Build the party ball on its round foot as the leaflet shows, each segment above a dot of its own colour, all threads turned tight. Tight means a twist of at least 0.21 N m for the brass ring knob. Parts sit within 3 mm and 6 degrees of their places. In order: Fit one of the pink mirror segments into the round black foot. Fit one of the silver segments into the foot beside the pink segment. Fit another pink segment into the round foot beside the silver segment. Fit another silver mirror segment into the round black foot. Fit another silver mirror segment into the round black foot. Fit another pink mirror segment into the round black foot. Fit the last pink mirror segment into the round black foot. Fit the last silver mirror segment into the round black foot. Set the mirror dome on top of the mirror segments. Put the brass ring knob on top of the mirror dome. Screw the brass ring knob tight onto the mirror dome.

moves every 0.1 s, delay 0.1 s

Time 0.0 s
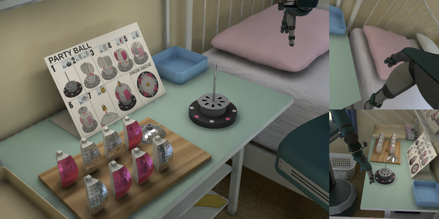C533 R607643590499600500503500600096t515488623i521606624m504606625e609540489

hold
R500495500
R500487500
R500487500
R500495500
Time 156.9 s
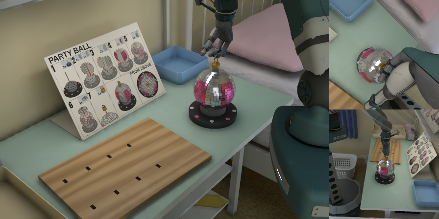C533 R537648558462580453550560562034t515488623i520538611m506536601e566542489

R506500498500444500500
R506500499500445500500
R506499500500445500500
R506500501500444500500
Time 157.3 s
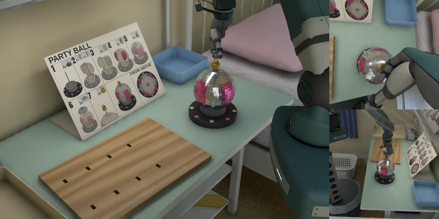C533 R542648557508580440489560579034t515488623i520538611m506536601e565544492

R506500502500444500500
R505500504500445500500
R504500505500445500500
R503500506500445500500
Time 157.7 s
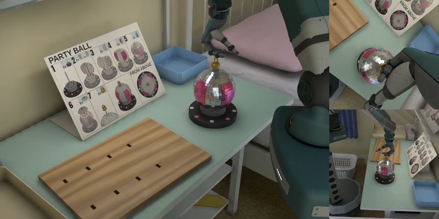C533 R545648559549580465435560546034t515488623i520538611m506536601e564546493

R502500506500444500500
R501500506500444500500
R499499506500445500500
R498499506500445500500
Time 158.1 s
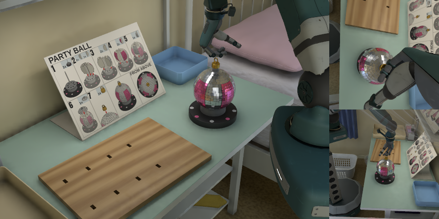C533 R547648563559580513422560484034t515488623i520538611m506536601e562546492

R497500505500445500500
R496500504500445500500
R495500504500444500500
R494500503500444500500
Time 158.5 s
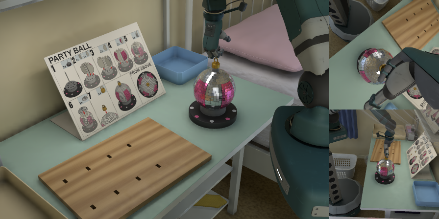C533 R544648567531580552458560432034t515488623i520538611m506536601e562544490

R494500501500447500500
R495501500500461500500
R497502500500477500500
R499504500500489500500
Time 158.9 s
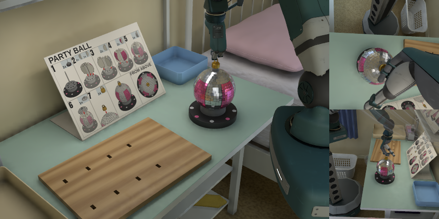C533 R540648568493580560509560421034t515488623i520538611m506536601e562542488

R500506500
R500507500
R500508500
R500508500
